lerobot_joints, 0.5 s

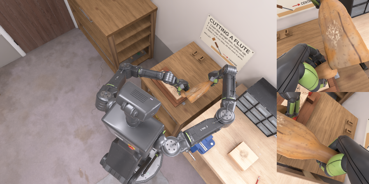R joints 97 31 -98 55 107 -76 -40, 607 -229 1044, -15 -32 -94, 44 83 -35, 0, tips 15 44 121, 21 47 124, 5 42 122, -12 47 122, -27 48 109. L joints 64 17 -72 99 49 -68 69, 472 -95 982, -20 -37 -91, -95 30 9, 31, tips 2 -21 123, 21 -66 124, 4 -69 125, -12 -69 122, -27 -67 109. Torso joints 479. Base. Camera -173 -203 2278, 33 26 -91, 59 -81 -2
{"right_j1.pos": 96.6, "right_j2.pos": 30.8, "right_j3.pos": -97.7, "right_j4.pos": 55.2, "right_j5.pos": 106.9, "right_j6.pos": -76.0, "right_j7.pos": -39.9, "right_grip.pos": 0, "right_thumb_x.pos": 14.8, "right_thumb_y.pos": 44.1, "right_thumb_z.pos": 121.4, "right_index_x.pos": 21.5, "right_index_y.pos": 46.7, "right_index_z.pos": 124.3, "right_middle_x.pos": 4.9, "right_middle_y.pos": 42.4, "right_middle_z.pos": 121.9, "right_ring_x.pos": -12.4, "right_ring_y.pos": 46.7, "right_ring_z.pos": 121.8, "right_little_x.pos": -27.0, "right_little_y.pos": 47.9, "right_little_z.pos": 108.7, "left_j1.pos": 64.4, "left_j2.pos": 17.0, "left_j3.pos": -72.3, "left_j4.pos": 99.4, "left_j5.pos": 48.8, "left_j6.pos": -67.8, "left_j7.pos": 69.4, "left_grip.pos": 32, "left_thumb_x.pos": 2.2, "left_thumb_y.pos": -21.0, "left_thumb_z.pos": 122.8, "left_index_x.pos": 21.4, "left_index_y.pos": -65.6, "left_index_z.pos": 124.2, "left_middle_x.pos": 4.3, "left_middle_y.pos": -68.5, "left_middle_z.pos": 124.8, "left_ring_x.pos": -12.0, "left_ring_y.pos": -69.1, "left_ring_z.pos": 121.8, "left_little_x.pos": -27.1, "left_little_y.pos": -67.0, "left_little_z.pos": 109.3, "t1.pos": 478.8, "forward.pos": 0.0, "left.pos": 0.0, "turn_left.pos": 0.0}

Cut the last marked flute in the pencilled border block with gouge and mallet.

{"right_j1.pos": 101.0, "right_j2.pos": 33.2, "right_j3.pos": -97.1, "right_j4.pos": 46.9, "right_j5.pos": 110.3, "right_j6.pos": -92.0, "right_j7.pos": -56.5, "right_grip.pos": 0, "right_thumb_x.pos": 22.0, "right_thumb_y.pos": 84.7, "right_thumb_z.pos": 93.8, "right_index_x.pos": 17.6, "right_index_y.pos": 18.9, "right_index_z.pos": 106.1, "right_middle_x.pos": 5.2, "right_middle_y.pos": 36.6, "right_middle_z.pos": 116.7, "right_ring_x.pos": -12.4, "right_ring_y.pos": 46.8, "right_ring_z.pos": 121.1, "right_little_x.pos": -26.3, "right_little_y.pos": 45.9, "right_little_z.pos": 108.4, "left_j1.pos": 64.5, "left_j2.pos": 16.8, "left_j3.pos": -72.2, "left_j4.pos": 99.4, "left_j5.pos": 48.9, "left_j6.pos": -67.9, "left_j7.pos": 69.5, "left_grip.pos": 18, "left_thumb_x.pos": 13.2, "left_thumb_y.pos": -58.8, "left_thumb_z.pos": 110.7, "left_index_x.pos": 20.1, "left_index_y.pos": -49.0, "left_index_z.pos": 118.7, "left_middle_x.pos": 4.0, "left_middle_y.pos": -57.0, "left_middle_z.pos": 121.3, "left_ring_x.pos": -12.0, "left_ring_y.pos": -64.1, "left_ring_z.pos": 120.8, "left_little_x.pos": -27.1, "left_little_y.pos": -66.8, "left_little_z.pos": 109.3, "t1.pos": 479.0, "forward.pos": -0.2, "left.pos": -0.3, "turn_left.pos": -0.1}
